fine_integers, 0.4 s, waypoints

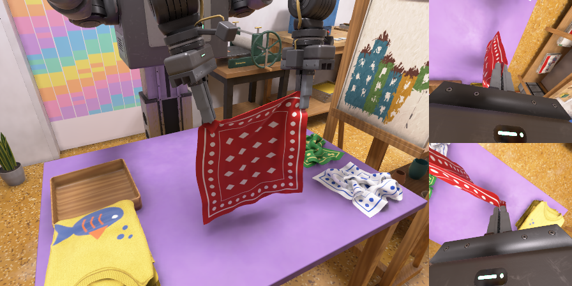R 582 -120 1115, 26 18 -95, 70 -71 5, 2. L 586 114 1095, 23 -12 -96, 97 3 23, 2. Base. Camera 1002 -319 1335, -76 39 -52, 45 89 0
58239,-12020,111478,-27985,-11704,-4771,214,58594,11415,109532,20191,20592,1090,194,0,0,0

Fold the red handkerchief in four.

59828,-11865,111153,-27997,-11711,-4850,556,59761,11608,111245,20743,20724,2049,0,0,0,-1
